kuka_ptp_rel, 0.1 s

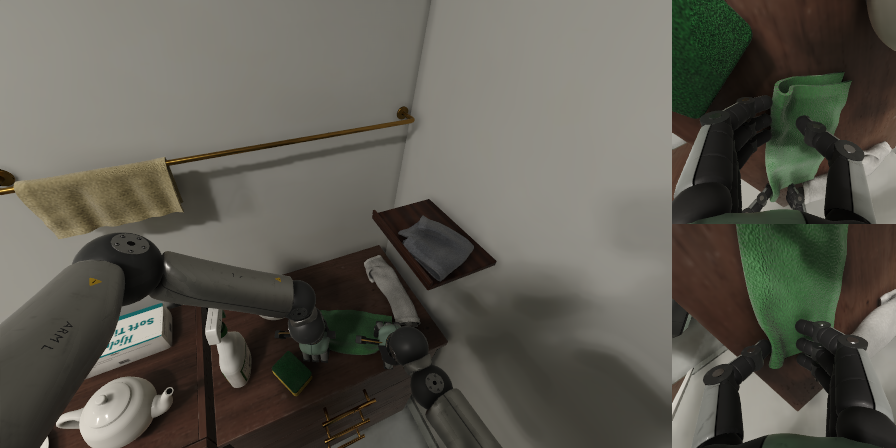R joints -14 13 -17 111 6 -70 26, 464 -198 38, 43 -2 -90, 88 -18 43, 28, tips 0 -24 145, 23 22 147, 0 22 147, -23 22 147. L joints 80 6 -125 89 -45 -25 -21, 495 -15 43, 28 -10 -95, 94 -19 29, 28, tips 0 23 145, 23 -22 147, 0 -22 147, -23 -22 146. Torso joints 876. Base. Head -8 42. Camera 137 -13 809, 73 -10 -67, -14 -99 0

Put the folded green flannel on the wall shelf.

R: PTP_REL {A1 -0.09, A2 0.08, A3 0.05, A4 0.79, A5 0.02, A6 -0.69, A7 -0.03}
R: GRIP(28.2)
L: PTP_REL {A1 0.76, A2 0.30, A3 0.58, A4 1.06, A5 -0.94, A6 0.08, A7 0.66}
L: GRIP(28.8)
